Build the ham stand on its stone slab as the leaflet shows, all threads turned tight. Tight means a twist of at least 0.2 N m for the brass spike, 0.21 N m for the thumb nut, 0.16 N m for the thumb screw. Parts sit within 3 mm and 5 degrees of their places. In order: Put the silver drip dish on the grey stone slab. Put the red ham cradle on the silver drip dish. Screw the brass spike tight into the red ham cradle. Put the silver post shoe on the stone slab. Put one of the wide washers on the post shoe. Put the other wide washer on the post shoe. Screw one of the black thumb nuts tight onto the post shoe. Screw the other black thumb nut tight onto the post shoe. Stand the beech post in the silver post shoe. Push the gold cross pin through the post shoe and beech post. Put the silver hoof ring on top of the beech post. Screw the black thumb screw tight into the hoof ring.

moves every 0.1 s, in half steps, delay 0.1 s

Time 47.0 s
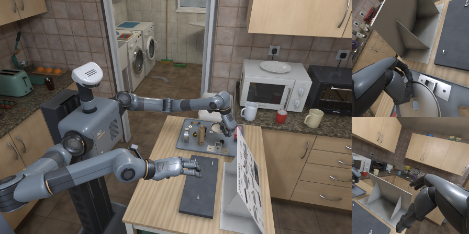C535 R502664397546582536588453494096t517487622i529606623m506607625r482607621e371653366 L568719517489596526437473573000t517463607i524449609m506455564r486457556e487699561

L446494406499488502500
L443498407498490499500e502516477
L442498408498490499500
L443498407497488500500
L443498407499488502500
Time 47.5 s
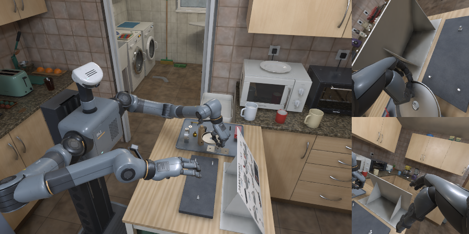C535 R502664396546582536588453494096t517487622i529606623m506607625r482607621e371654366 L553717492487596523429475566000t517463607i524449609m506455564r486457556e487704555

L443500407500490500500
L446500406498490499500
L450504404497488500500
L456510401499488502500
L465520400500490500500
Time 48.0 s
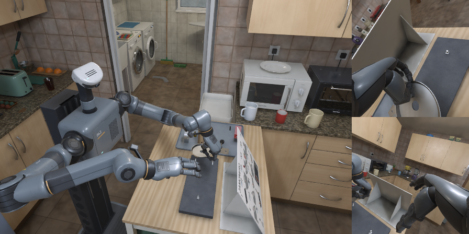C535 R502664397546582536588453494096t517487622i529606623m506607625r482607621e371654366 L538718466485597520422476558000t517463607i524449609m506455564r486457556e488706541

L476526398498490499500
L486534398498490499500
L496540400498490499500
L502546402498490499500
L506546407498492499500e489470429
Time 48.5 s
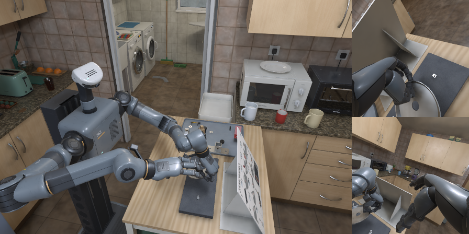C535 R502664396546582536588453494096t517487622i529606623m506607625r482607621e371654366 L532726439483597519417476550000t517463607i524449609m506455564r486457556e486705520

L505538426498494499500e495464448
L505528450498494499500e493474461
L504524476
L502524494
L502522501
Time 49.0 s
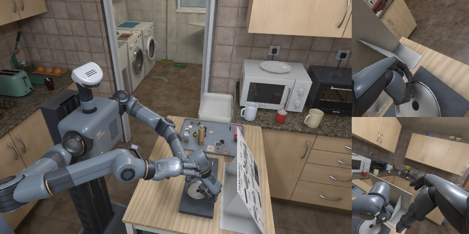C535 R502664396546581536588453494096t517487622i529606623m506607625r482607621e371653366 L533735421482597517414476545000t517463607i524449609m506455564r486457556e484698506

L502516501
L500510500
L499506502
hold
hold
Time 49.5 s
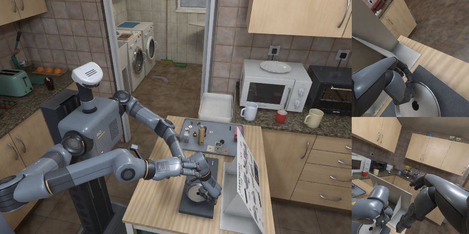C535 R502664396546581536588453494096t517487622i529606623m506607625r482607621e371653366 L533740421482597517414477545000t517463607i524449609m506455564r486457556e483700506

hold
L501500498
L500500493500500497500
L500502493
L500504497500498497500
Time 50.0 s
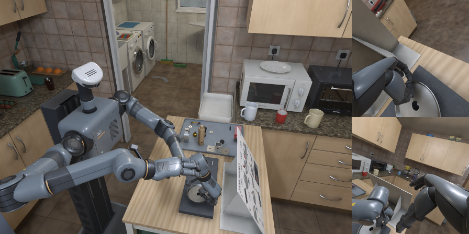C535 R502664397546582536588453494096t517487622i529606623m506607625r482607621e371653366 L534740420484597517414478545000t517463607i524449609m506455564r486457556e483700506

L500508500
L499510502500500500500
L499512502
L500512500
L500510500
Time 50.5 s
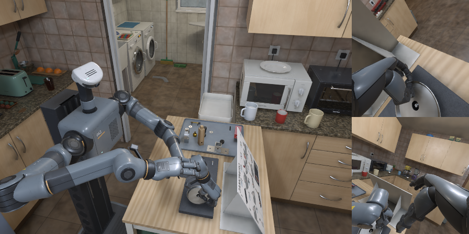C535 R502664397546582536588453494096t517487622i529606623m506607625r482607621e371653366 L534742420484597516413478545000t517463607i524449609m506455564r486457556e482701506

L499510502
L499510502
L500510500
L500510500
L502512501t509482490i499517487
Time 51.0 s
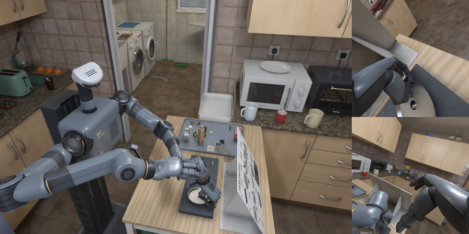C535 R502664397546581536588453494096t517487622i529606623m506607625r482607621e371653366 L533745420484597516413478545000t513461606i524451608m506455564r486457556e482702506

L502512501
L502512501
L502498501
hold
hold
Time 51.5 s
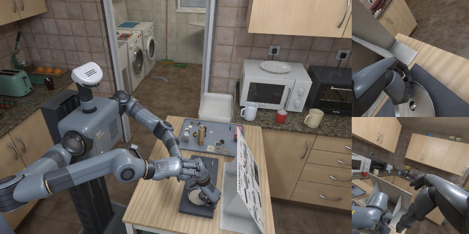C535 R502664397546581536588453494096t517487622i529606623m506607625r482607621e371653366 L534746420484597517413478545000t513461606i524451609m506455564r486457556e481703505

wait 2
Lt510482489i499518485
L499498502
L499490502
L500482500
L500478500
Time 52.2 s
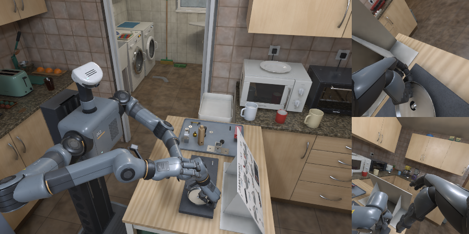C535 R502664396546581536588453494096t517487622i529606623m506607625r482607621e371653366 L533746420484597517413478545000t513461606i524451609m506455564r486457556e482702506

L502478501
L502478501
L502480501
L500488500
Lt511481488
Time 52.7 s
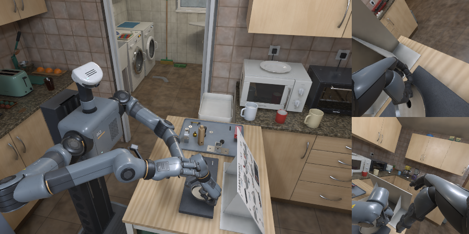C535 R502664397546581536588453494096t517487622i529606623m506607625r482607621e371653366 L534740420484597516413478545000t513461606i524451609m506455564r486457556e482701506

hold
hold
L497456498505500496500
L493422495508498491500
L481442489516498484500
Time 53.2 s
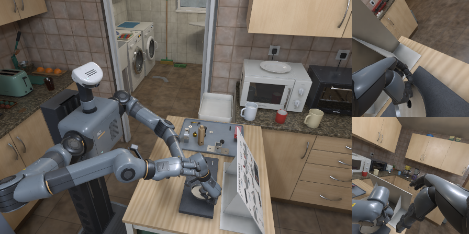C535 R502664397546582536588453494096t517487622i529606623m506607625r482607621e371653366 L534737420485597518413478544000t513461606i524451609m506455564r486457556e483699505

L471488482524496480500
L477520484520496482500
L489536492512498489500
L497536500
L499528502501500498500
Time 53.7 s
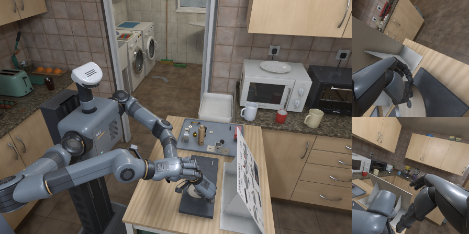C535 R502664396546581536588453494096t517487622i529606623m506607625r482607621e371653366 L529733417498595532409485539000t513461606i524451609m506455564r486457556e480696498

L499522502t512481488
L498516499
L500510500
L500506500
hold
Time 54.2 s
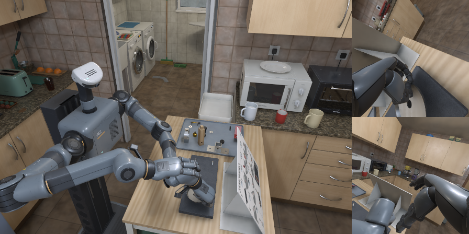C535 R502664396546581536588453494096t517487622i529606623m506607625r482607621e371653366 L529739418499595532409485539000t513461607i524451609m506455564r486457556e479698498

hold
hold
hold
hold
L502500501498500499500t513481488i499518484
L500502503
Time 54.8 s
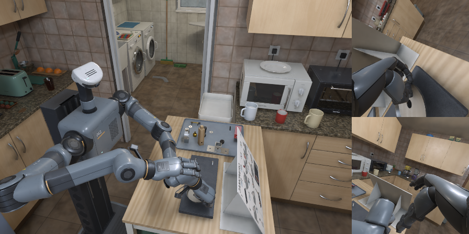C535 R502664396546581536588453494096t517487622i529606623m506607625r482607621e371653366 L529739418499595532409486539000t513461607i524451609m506455564r486457556e479698498

L500506503498500499500
L499510502
L500512500
L498510499
L500510500
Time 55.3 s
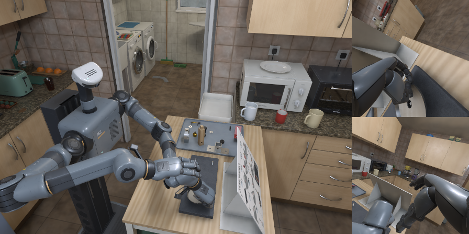C535 R502664397546581536588453494096t517487622i529606623m506607625r482607621e371653366 L530742418500595531409487539000t513460607i524451609m506455564r486457556e479700499

L499510502
L499510502
L500510500
L500510500
L500510500
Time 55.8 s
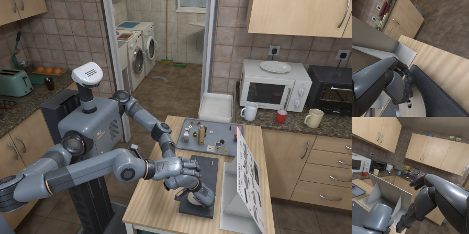C535 R502664397546581536588453494096t517487622i529606623m506607625r482607621e371653366 L529745418500595531409487540000t513460607i524451609m506455564r486457556e478701499

L500510500
L500510500
L499510502
L499508502e503498502
L500506500
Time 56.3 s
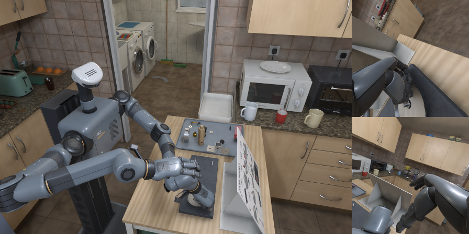C535 R502664396546581536588453494096t517487622i529606623m506607625r482607621e371653366 L529748418500595531409487539000t513460607i524451609m506455564r486457556e478702499

L500502500
L500500500
hold
hold
hold
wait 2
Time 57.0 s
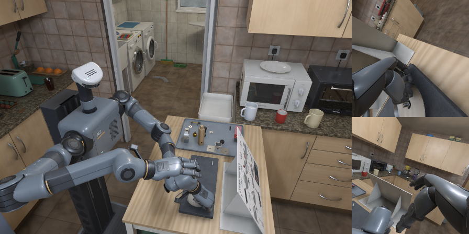C535 R502664397546581536588453494096t517487622i529606623m506607625r482607621e371653366 L529748418500595531409487539000t513460607i524451609m506455564r486457556e478701499

L500498500t510482488i499517485
Lt506492496i499508494
Lt500501500i500500501
Li500499500
L500498500t500502500i500498501
Lt501502500i500497500
L500496500t501504500i500496500
L500496500t503510501i501487499m500501505r500502504
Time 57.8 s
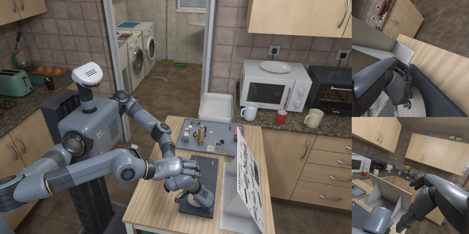C535 R502664397546581536588453494096t517487622i529606623m506607625r482607621e371653366 L529747418500595531409487539000t512463607i524449610m506455564r486457556e478701499

L499494502t503512501i501484498m500501507r500501505
L499492502t503507501i501490500m500501507r500501505
L501476498t502501500i500497500m500500506r500501506
L501458496r500501505
L499444494i500501500
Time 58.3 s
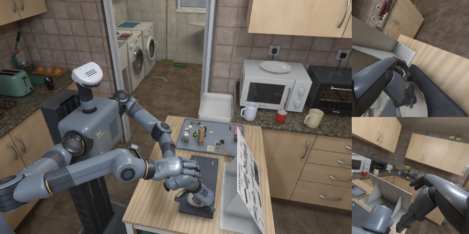C535 R502664397546581536588453494096t517487622i529606623m506607625r482607621e371653366 L529745418500595531409487539012t516474608i526434609m506457572r487459563e479700499

L500442497i500501500m500500501r500500502
L500462500
hold
L500500500
hold
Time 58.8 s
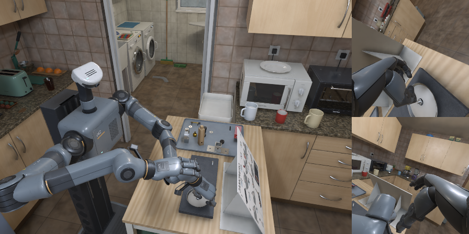C535 R502664397546581536588453494096t517487622i529606623m506607625r482607621e371653366 L529734417500595531409487539010t517472608i526435609m506457574r487460567e480696498

hold
Lt500502504i500496506m500500505
Lt500513512i501483514m500498520
Lt500528515i503468515m500477541
Lt500533510i503469508m500444543
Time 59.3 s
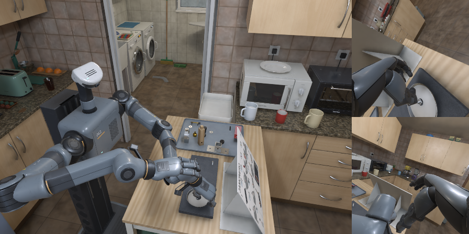C535 R502664397546581536588453494096t517487622i529606623m506607625r482607621e371653366 L529734417500595531409487539024t517480617i526423621m506456589r487460567e480696498

Lt500527502i502478500m500447527
Lm500464508
Lm500483500
Lm500491499
L499500509t500498501i500502501m500501499
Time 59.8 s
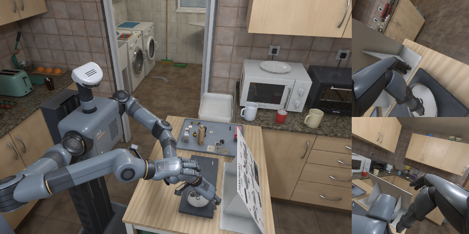C535 R502664397546581536588453494096t517487622i529606623m506607625r482607621e371653366 L529734417500595531409487539096t516512622i529396624m506396626r487460567e480696498

L498498545502500497500t500493501i499508500m500510499e521518546
L495498584505498496500t500489502i499511501m500511500e540518586
L493500608508498496500t500487501i499511500m500512500e540518603
L494502613508498496500i499511500m500512500e528522600
L500500609508498496500i499510500m500512500e517522595
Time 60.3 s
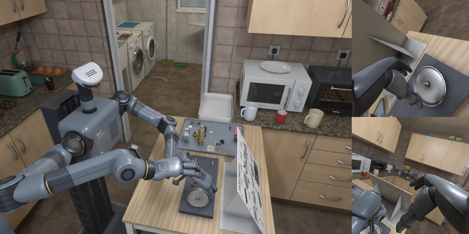C535 R502664397546581536588453494096t517487622i529606623m506607625r482607621e371654366 L529734435503594534408489539074t517499625i528409625m506408625r487460567e486700513

L506496607509498497500t500495499i499508500m500505500e510516590
L515496605509496497500t500491500i500504500m500504500e506508587
L522496605508496496500t500497500i500501500
L530494604508498496500t501487499i500506499m500509498r500500498
L537494601509498497500t500499500i500501500m500501500r500500501
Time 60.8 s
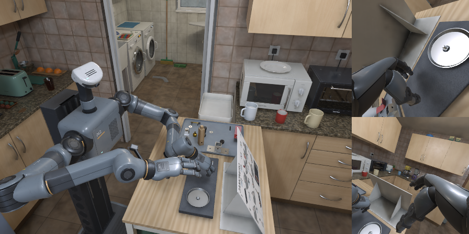C535 R502664396546581536588453494096t517487622i529606623m506607625r482607621e371653366 L532733463506591540407491536056t517491624i527418625m506418625r487460567e489704538

L543492596509498497500t500498500i500501500m500501500r500500501
L547492594508498496500i500498500m500497501r500500501
L549492595509496494500e491478569
L547492596509496494500i500499500
L546492595508498496500
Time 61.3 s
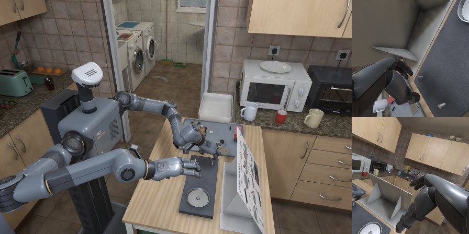C535 R502664396546581536588453494096t517487622i529606623m506607625r482607621e371653366 L545731490509587548406492533051t517487624i527420625m506419625r487460567e487701558

L547492594506498495500
L547492594506498495500
L547492594508498496500
L550494593509498494500
L555496592507498493500
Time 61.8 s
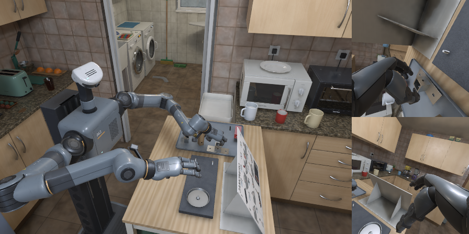C535 R502664397546581536588453494096t517487622i529606623m506607625r482607621e371653366 L558728515512584553405494531052t517487624i527419625m506419625r487460567e482696573

L559498587506498495500
L563500585508498496500
L569500580508498496500
L575502574507498493500
L579506569507498493500
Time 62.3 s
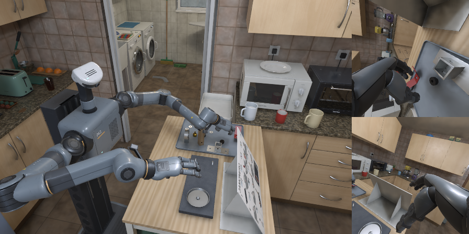C535 R502664397546581536588453494096t517487622i529606623m506607625r482607621e371653366 L575728539514579559404496529052t517487624i527419625m506419625r487460567e479692579

L581508566506500495500
L586510562506500495500
L584510558506500495500
L568508545505500496500
L550506533503500495500
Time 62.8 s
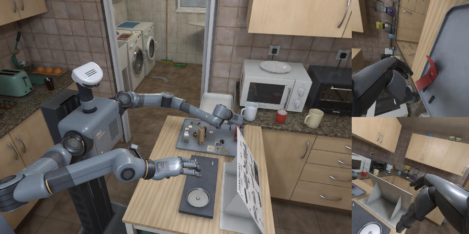C535 R502664397546582536588453494096t517487622i529606623m506607625r482607621e371653366 L597730556516575564404498527052t517487624i527419625m506419625r487460567e484693572

L528514519
L510520510
L501518506
L500514503
L500508500
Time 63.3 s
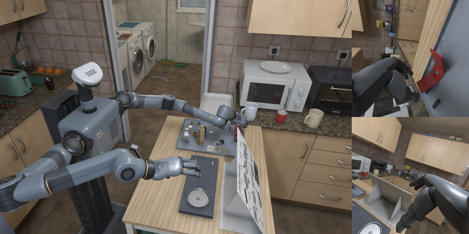C535 R502664397546582536588453494096t517487622i529606623m506607625r482607621e371653366 L603734561518574565404499527052t517487624i527419625m506419625r487460567e486694566

L500504500
hold
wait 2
L500504500
L500508503
L500510503
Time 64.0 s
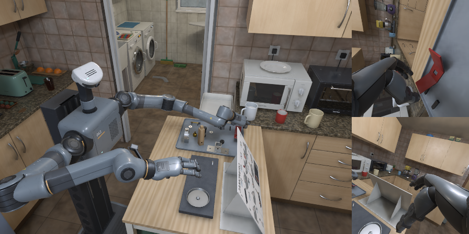C535 R502664397546581536588453494096t517487622i529606623m506607625r482607621e371653366 L603735561518574565404500527052t517487624i527419625m506419625r487460567e486694566

L502510504
L501510506
L501510506
L501510506
L501510506
